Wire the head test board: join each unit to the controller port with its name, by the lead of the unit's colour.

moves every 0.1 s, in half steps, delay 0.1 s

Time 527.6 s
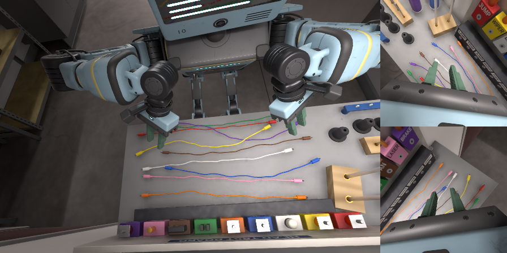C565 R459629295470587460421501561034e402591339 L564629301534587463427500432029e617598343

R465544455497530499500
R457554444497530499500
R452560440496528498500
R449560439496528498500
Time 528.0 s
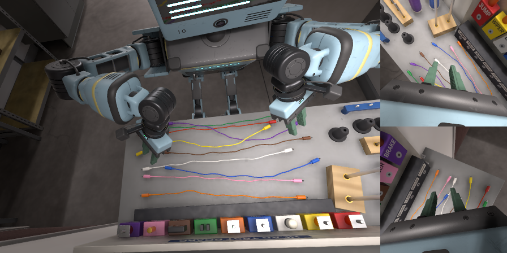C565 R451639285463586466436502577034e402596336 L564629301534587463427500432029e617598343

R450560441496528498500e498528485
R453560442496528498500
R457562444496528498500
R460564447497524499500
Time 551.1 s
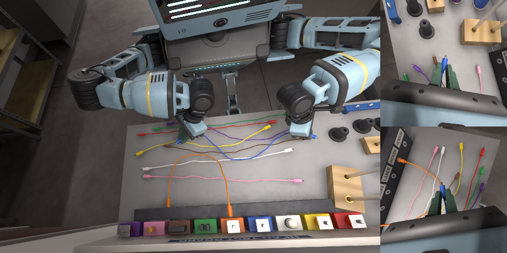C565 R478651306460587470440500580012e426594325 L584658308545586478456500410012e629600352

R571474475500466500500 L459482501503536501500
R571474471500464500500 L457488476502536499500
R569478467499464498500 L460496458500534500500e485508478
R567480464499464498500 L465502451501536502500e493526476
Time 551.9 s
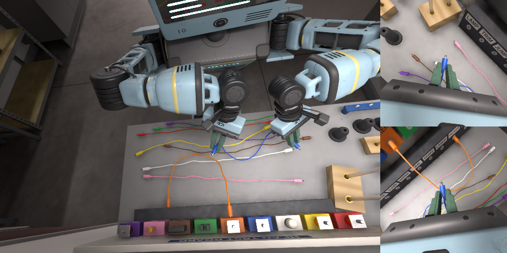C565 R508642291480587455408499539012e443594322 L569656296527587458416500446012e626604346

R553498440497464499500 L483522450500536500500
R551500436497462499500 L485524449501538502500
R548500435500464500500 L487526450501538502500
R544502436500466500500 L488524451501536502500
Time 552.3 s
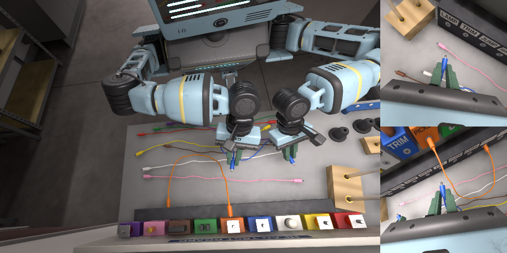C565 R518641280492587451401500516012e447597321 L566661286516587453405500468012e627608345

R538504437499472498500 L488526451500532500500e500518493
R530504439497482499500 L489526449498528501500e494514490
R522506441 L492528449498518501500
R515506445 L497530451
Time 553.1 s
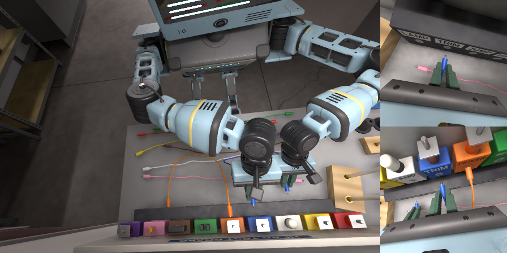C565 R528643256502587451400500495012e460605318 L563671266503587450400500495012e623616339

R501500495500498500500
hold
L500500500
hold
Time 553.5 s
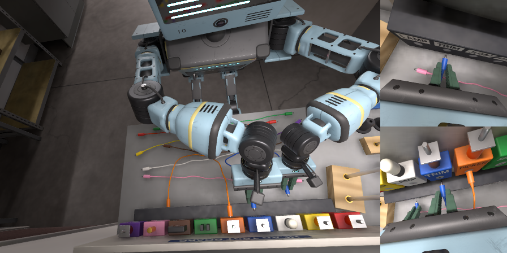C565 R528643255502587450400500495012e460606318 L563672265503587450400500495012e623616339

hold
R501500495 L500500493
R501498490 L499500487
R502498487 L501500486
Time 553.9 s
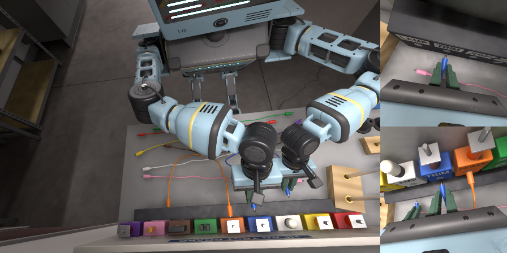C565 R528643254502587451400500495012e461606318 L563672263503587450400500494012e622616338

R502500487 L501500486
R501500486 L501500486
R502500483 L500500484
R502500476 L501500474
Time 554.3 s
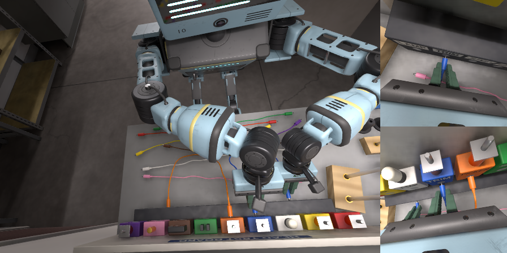C565 R529643251503587451400500495012e463607318 L564672261503587451400500494012e621617337

R501502469 L501502465
R501502474 L500504472
L500502477
hold
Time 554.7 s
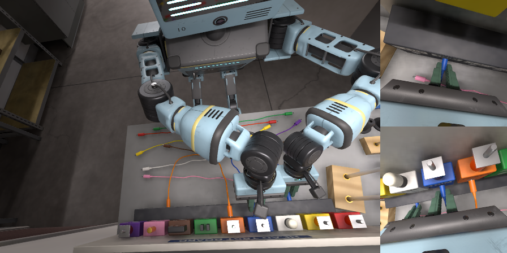C565 R529643250502588452400499495012e467608319 L564672259503588452400501494012e619617336

R500502479495500499500
hold
hold
R499502491 L501502490
R499500503 L500500500
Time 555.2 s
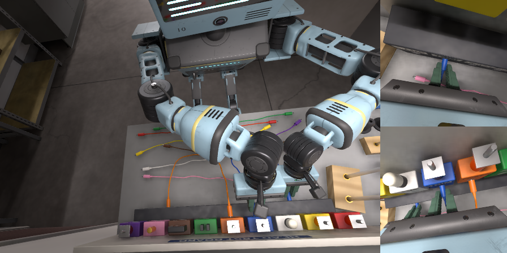C565 R529643250502588452400499495012e467608319 L564672259503588452400501494012e619617336

R500500504 L501500502
hold
L500500500
hold
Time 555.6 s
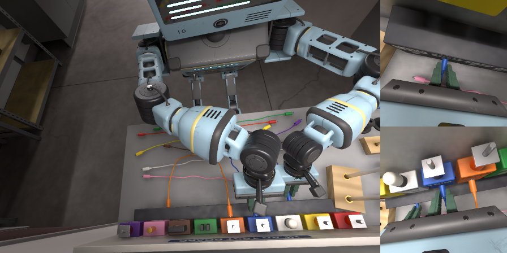C565 R529643250502587450400500495012e464607318 L564672259503587450400500495012e620617336

hold
hold
L499500503
L500498504
hold
hold
L501498502500500500500
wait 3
L500500500
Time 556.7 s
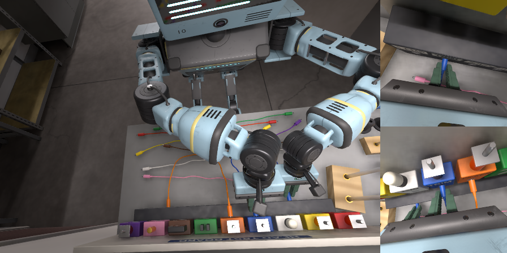C565 R529643250502586450400500495012e464607318 L564672259503586450400500495012e621617337

hold
hold
hold
R500498504502500499515 L501500502500500500515
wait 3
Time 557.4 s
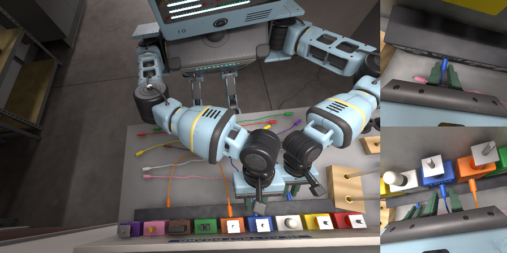C565 R529643250503587450400500495027e464607318 L564672259503586450400500495026e621617337

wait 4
L499500498
hold
L499500498
hold
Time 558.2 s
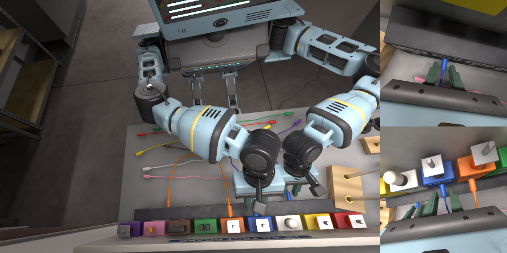C565 R529643250503587450400500495027e464607318 L564672259503586450400500495027e621617337

hold
R500498504500500500503 L500498504500500500503
R499488522 L500486523
R495474540 L499472542500498500500
R483468556500504500500 L498466549500494500500
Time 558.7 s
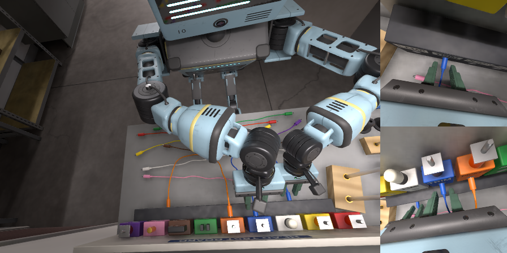C565 R529642252503587450400500495027e463606319 L564671261503587450400500495030e621617338

R469472562501510502500 L501468546500488500500
R453478559500520500500 L505476532502476499500
R441488554502530499500 L505486518502468499500
R431496549502536499500 L503490514500464500500
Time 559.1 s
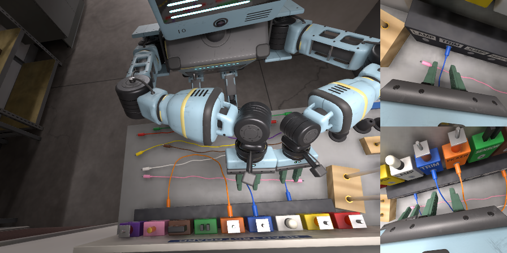C565 R521635266497586450400500505030e450599320 L564664271509587451402500482030e623612340

R425500543503538501500 L505490513499462498500
R420506534501538502500 L505488513499462498500e475480489
R417514524501538502500 L505490513500464500500e476480491
R417522513502538499500 L508490514500464500500
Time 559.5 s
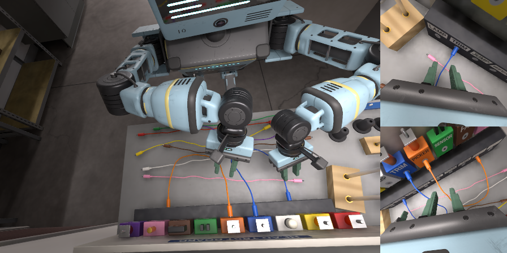C565 R505636274484586452405500533030e439596321 L565662274522587455411500455030e618609338

R420526505502536499500 L508490514500464500500
R420528502501536502500 L507490512499464498500
R419530503501536502500 L509490511501462497500
R420530502500536500500e456508507 L512490509502462499500
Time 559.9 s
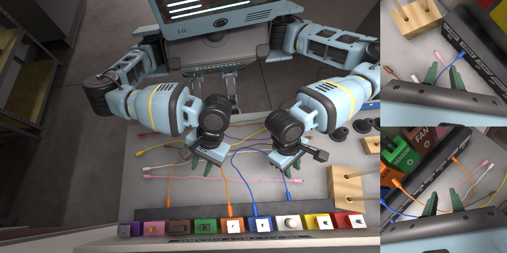C565 R490641276473587458416500554030e432598322 L566660276532587462424500435030e615607336

R419528500500536500500 L515492505500464500500
R420528502500536500500 L516496500500464500500
R421528504500536500500 L514500497499464498500
R420530502500536500500 L512502493499464498500
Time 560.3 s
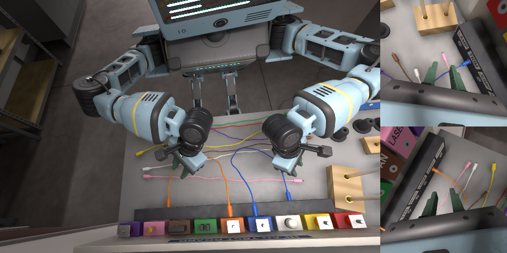C565 R472647276463587467433500575030e422601323 L569658278541587473444500417030e611606334

R420530502501536502500 L512504493500464500500
R421528504501536502500 L512506493500464500500
R423528503500536500500e461514513 L509506492499464498500e474500487
R423532503500536500500e461514513 L508506493499464498500e472492491
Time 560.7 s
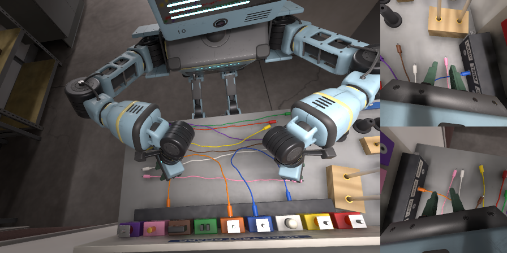C565 R453654277454587480459500591030e410605326 L572660276548587487473501404030e605607331

R428536502500536500500 L509508492500464500500e472490491
R437548504500536500500 L511524487500472500500e478504490
R454556504500536500500 L510540481500482500500e486522487
R474552503500534500500e500516496 L508548482e492528486
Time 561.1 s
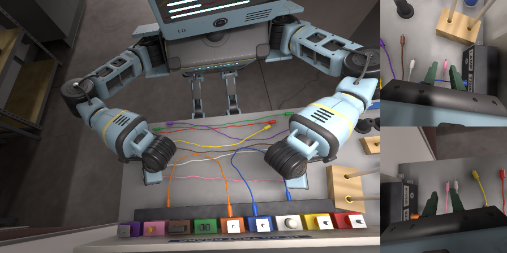C565 R440662278451587491482500598030e405609327 L574662274550587498494501400030e601607329

R492542502500528500500e514500492 L504542486e494522490
R499526503500516500500e512496493 L501528495e498512497
R501512502 L499514498
R501504502 L500504500
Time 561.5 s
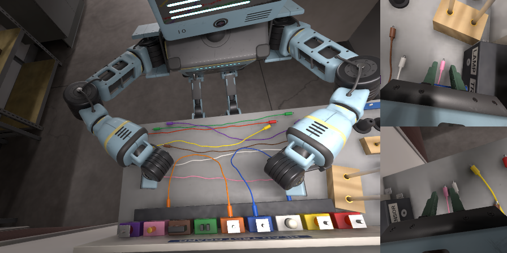C565 R436671278450587501502500600030e406611326 L575671271550587500498501400030e600612327

R500502500500500500500 L500502500
hold
hold
R501516502500504500494 L500516500498500501496
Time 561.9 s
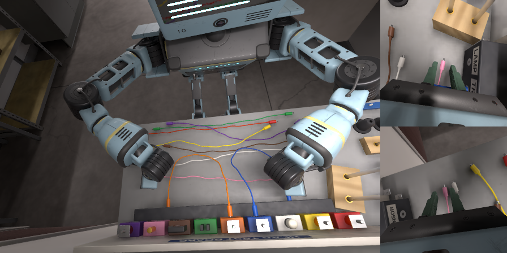C565 R436672278450587501503500600030e406611326 L575671271550587499498501400030e600612327

R499532503500508500500 L500530500497502499500
R498536501 L500536500
R500530500500502500500 L500532500
R500524500 L500526500
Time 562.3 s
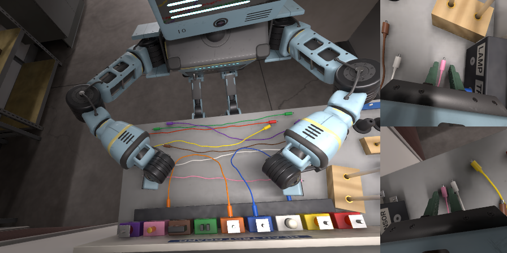C565 R436677278450587503506500600024e406614325 L575677271550586498497500400026e600614326

R500520500 L500518500
R500512500 L498510501
hold
hold
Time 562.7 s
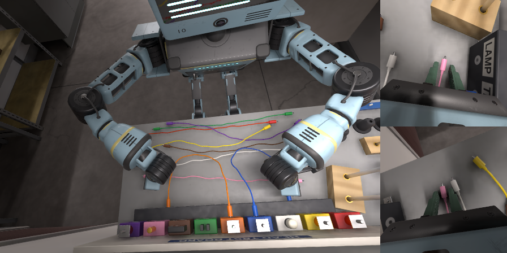C565 R436680278450586503507500600024e406616324 L575680271550586498497499400026e600616326

R500504500500500500476 L500504500501500502474
hold
hold
hold
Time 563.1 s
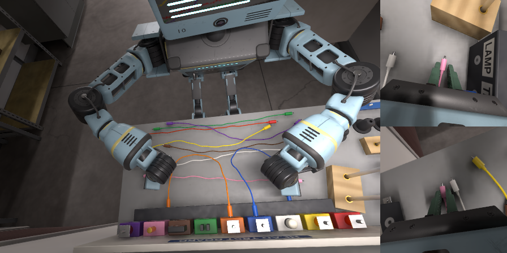C565 R436680279450586504507500600012e407616324 L575680271550587497497499400013e600616326

hold
hold
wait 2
R503488505499486498500 L495482512
R505470513496472498500 L492460523
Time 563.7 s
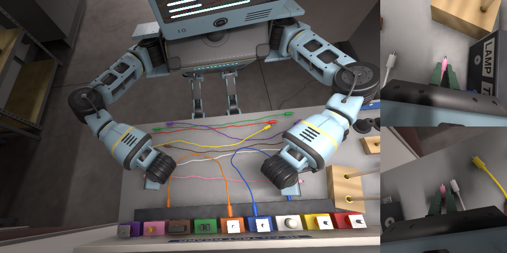C565 R437680279450586501503500600012e406615325 L575679272550587498497499400012e601615326

R506456519496466498500 L488438535
R507452521499466498500 L484432548500502500500
R509454520499466498500 L480440562500510500500
R510454522498466497500 L480454574499520503500
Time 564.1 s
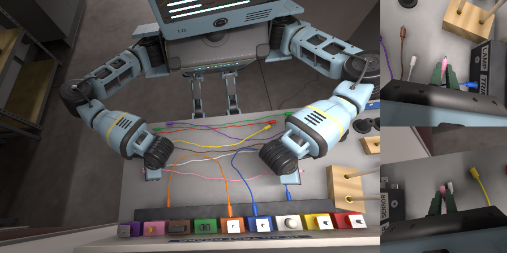C565 R438671283452587489480502598012e401611329 L572667280550587497495499400012e603610329

R511456524498466497500 L478466582498528504500e539462535
R512456525497466499500e479476528 L475472588496532505500
R512458525497466499500e479478528 L467472588496532505500
R515458526499466498500e479480528 L459470581497534506500
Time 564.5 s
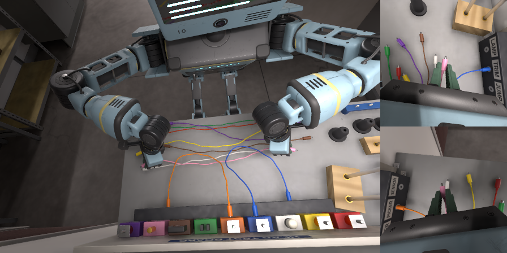C565 R440662288458587475456505590012e396607335 L566660298545588484474495404012e611602336

R515460526499468498500 L439468558497534506500
R516460528499468498500 L419468532499534505500
R517460525498466497500e478502522 L407470498498534504500
R519458521498466497500e479510516 L403472472497534506500
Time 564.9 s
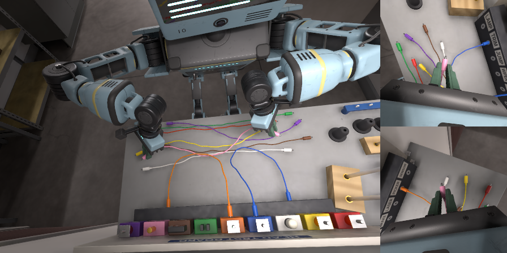C565 R444651294469588463432507573012e390604342 L549652308535589469448491415012e606595337

R521458509499466498500e487508510 L403476459495534507500
R525458491497466499500e495506503 L407480454494534506500
R525464472496466498500e499514494 L406482452494536506500
R522478458498468497500e499516491 L403486452495536507500
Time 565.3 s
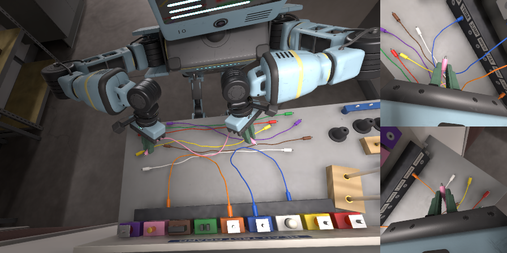C565 R449643294479587456418509556012e388605343 L531648300524588460431486429012e596594333

R520490450498468497500e500512493 L402492450497534506500
R518494446496466498500e500510496 L404500449496534505500
R515496445496464498500 L406508448494536506500
R515500445496466498500 L407518447495536507500
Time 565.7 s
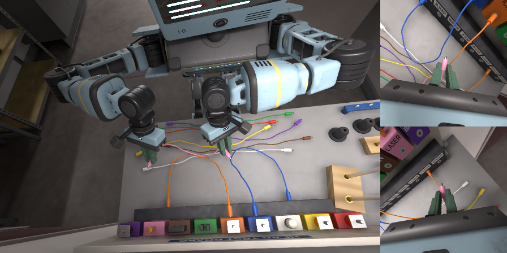C565 R453641283493587451407511534012e388608342 L511646289509588453416482450012e583596329

R516500447496466498500 L412530447495534507500
R516500447496466498500 L419544447495534507500
R514502448496466498500 L430558450494534506500
R514502448497468499500 L438568452494534506500
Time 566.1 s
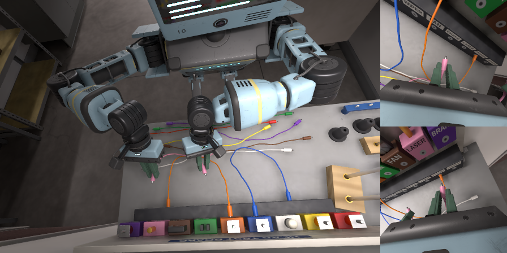C565 R456641272507586449401514509012e389611340 L492654278493586450407476473012e572604325

R514502448497478499500 L447568456496530505500
R513502446499488498500 L457562458496526505500
R512504445e528494477 L467550459498516504500
R510506446e532494475 L474540459
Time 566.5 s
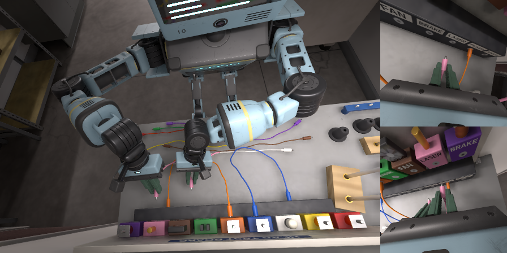C565 R459642259516586451401515494012e394613334 L481668267479584450404473495012e565618321

R508506458498500501500 L482528464
R504506475 L490518474
R503502485 L495508482
R501500490 L498504489
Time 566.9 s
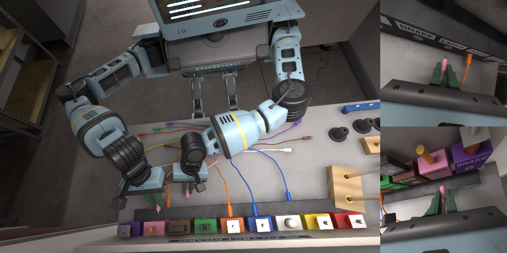C565 R460643252515585450401514494012e398613331 L478672261479584450404473495012e559622321

hold
hold
hold
hold
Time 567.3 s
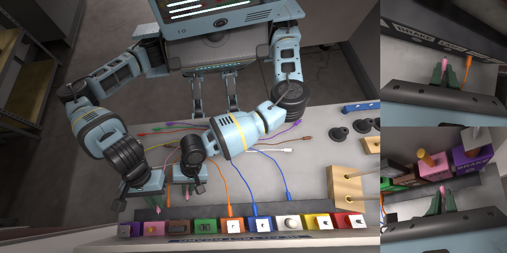C565 R460643251515585450401514494012e398613331 L478673261479584450404473495012e559622321

hold
hold
hold
R500498496 L501496490
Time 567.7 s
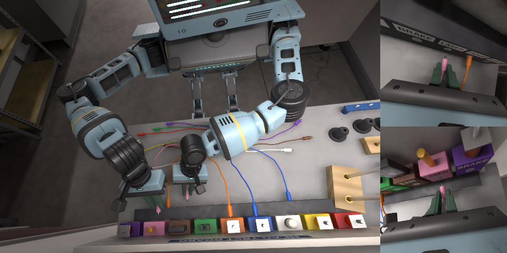C565 R460643251515585450401514494012e398613331 L478672261479584450404473495012e559622321

R500498488 L501494481
R502500487 L501496481
R502502487 L501500486
R501500486 L501500486
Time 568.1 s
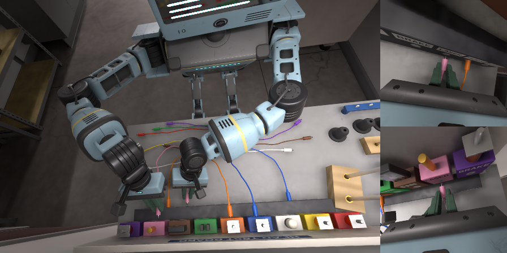C565 R461643249515585450401514494012e400613329 L478672257479584450404473495012e558623321

R499500482 L501500481
R500502477 L501500474
R501502469 L501502469
R499502475 L501502474
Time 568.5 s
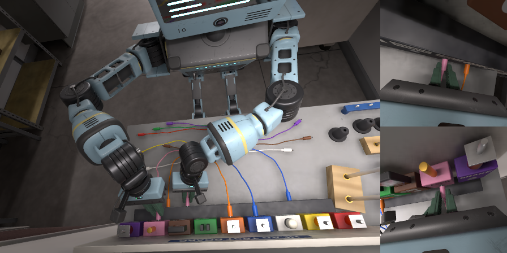C565 R461643246515586451401514494012e402613328 L478672254479584451404473495012e556624321

hold
hold
hold
R499500494 L501500490
R499500503 L500500500
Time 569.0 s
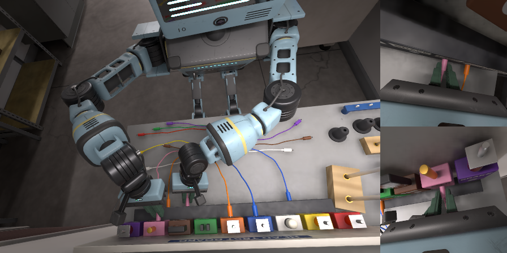C565 R461643246515586452401514494012e403613327 L478672254479585451404473495012e554624322

R500500504 L501498502
L501498502
hold
hold
R499498503500500500515 L501498502500500500515
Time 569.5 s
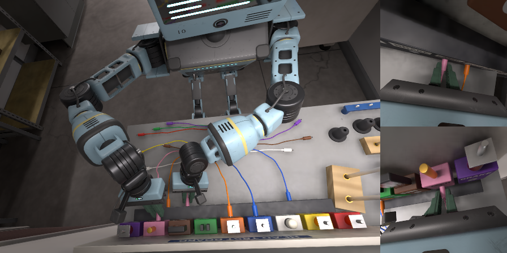C565 R461643246515585450401514494012e401613328 L478672254479584450404473495012e556623321

hold
hold
hold
hold
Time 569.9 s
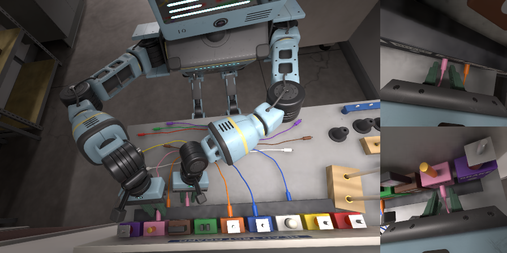C565 R461643246515585450401514494027e401613328 L478672255479584450404473495027e556623321

hold
R498488520 L502488520
R494476542500500500503 L507472540500498500503
R491468556500504500500 L515456551500496500500e537454504
R486472561501510502500e473478529 L525448552502494499500
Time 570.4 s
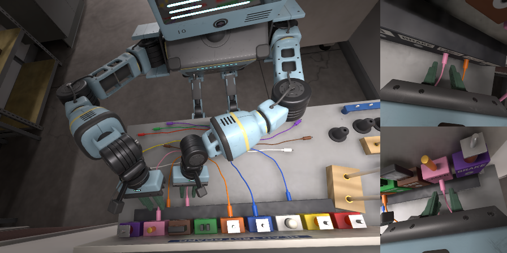C565 R459639254515585449401514495030e397612332 L480666262479584450404472494030e561618321

R485480555503520501500 L541438543502482496500
R484486548504530502500 L552428535504470495500
R481496543505536504500 L560428532506464494500
R481498543504536502500 L565428532506464494500
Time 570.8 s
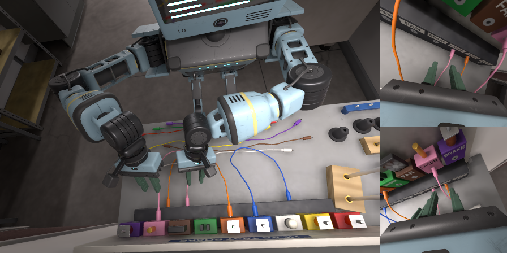C565 R456636264505586449402513512030e394608335 L488654269489585449406475479030e566609323

R478506542504536502500 L574444533505464493500
R473516538504534502500 L583464533505464493500
R473524534502534503500 L594488531506464494500
R473530529502536503500 L598508529506464494500
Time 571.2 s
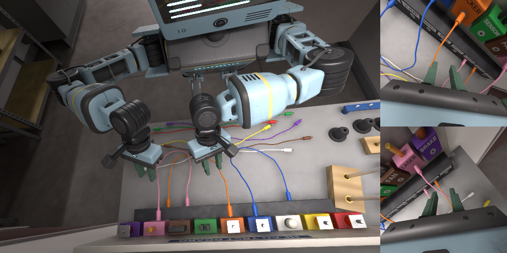C565 R451638272490587451408511538030e393606337 L505643277506587451414480454030e573599327

R473534525504536502500 L599520528505464493500
R473536522504536502500 L598526529505464493500
R474538519504536502500 L596526530506464494500
R473540518504536502500e504502495 L596526530506462494500
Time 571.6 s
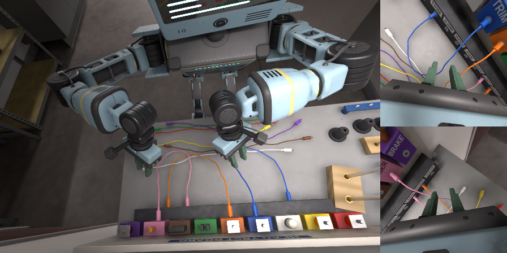C565 R445646278474587459424508564030e392608337 L528649284523589460431486429030e589598329

R474540519504536502500 L596526530506464494500
R476538518504534502500 L593526530506466494500
R476540518504534502500 L593526530505464493500e554506518
R478540517502536503500 L593526530505464493500e551502521
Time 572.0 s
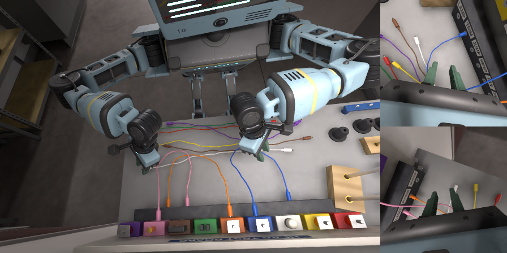C565 R439654282463588469443505582030e393610336 L549654291536589471452492413030e601600332

R478542517502536503500 L592526532506464494500
R481542515504536502500 L587530531504464495500
R486544512504536502500 L576544528506464494500
R492544509504534502500e516508484 L556554521505466493500
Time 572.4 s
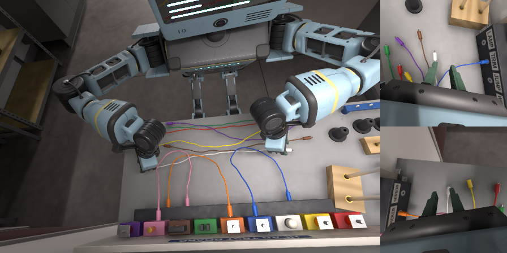C565 R435664285454587482467502594030e394614334 L568662297545588486477497403030e612603336

R495540507504532502500e519500485 L530552513505468493500
R496534505502528503500e520494486 L511542507504472495500
R499524503501518502500e515498489 L500526504503484498500
R500512500e505498497 L498512501500494500500
